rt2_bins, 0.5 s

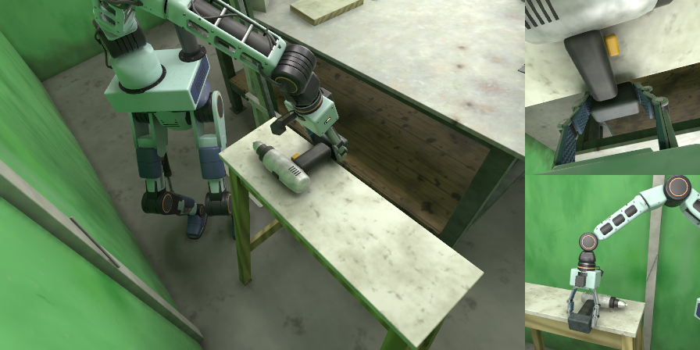R 255 555 908, -22 22 -95, -71 -71 0, 81. Camera 837 547 1541, -60 -18 -78, -11 98 -14

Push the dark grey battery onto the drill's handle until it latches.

0 129 130 152 143 142 127 144
